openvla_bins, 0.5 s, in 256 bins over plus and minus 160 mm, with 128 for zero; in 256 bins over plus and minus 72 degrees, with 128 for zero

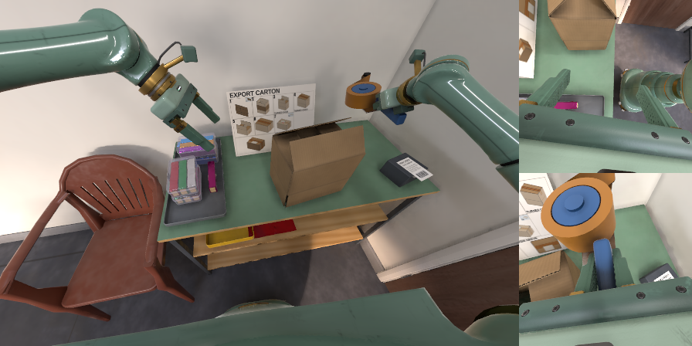R 403 -226 571, 11 -15 98, 97 -19 -13, 22. L -118 -103 420, 57 51 64, 3 77 -64, 100. Base. Head -7 50. Camera 630, 0 -64 -77

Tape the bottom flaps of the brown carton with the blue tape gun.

134 110 111 117 134 63 0 187 112 147 128 121 120 233 128 128 128 128 128
